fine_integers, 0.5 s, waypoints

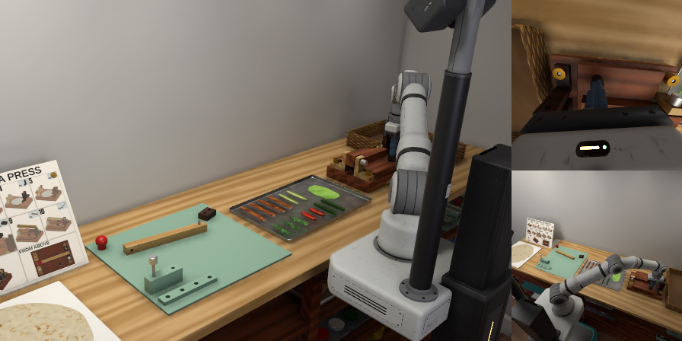R 486 -573 112, 1 -1 -100, -18 98 -1, 0. Base. Camera -612 1223 890, 66 -64 -40, -69 -73 4
48648,-57252,11182,-2823,31217,-157,0,0,0,0

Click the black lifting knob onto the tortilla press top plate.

48646,-57293,10828,-2827,31278,-16,0,-11,0,0
